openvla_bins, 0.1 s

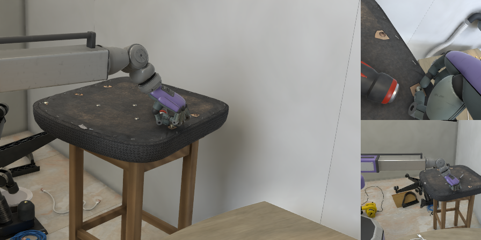R -25 21 1606, -6 89 45, 100 8 -2, 0, tips 19 36 103, 19 59 103, 7 34 80, -8 30 72, -17 30 64. Camera 783, 7 -93 -35

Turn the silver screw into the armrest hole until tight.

129 128 128 123 88 110 3 128 128 128 128 128 128 128 128 129 127 128 130 127 128 130
